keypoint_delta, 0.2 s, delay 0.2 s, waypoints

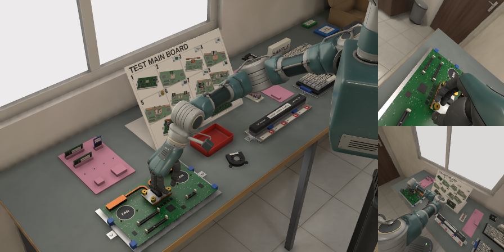R -61 944 897, 6 100 6, -75 9 -65, 17, tips 15 30 124, 24 62 125, 7 63 125, -10 40 65, -21 39 57. Base. Camera 1802, 0 63 78, 100 0 0

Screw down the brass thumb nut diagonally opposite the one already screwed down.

R508501496460500524510501489t500500500i500500500m500500500r500500500l500500501 B500500500
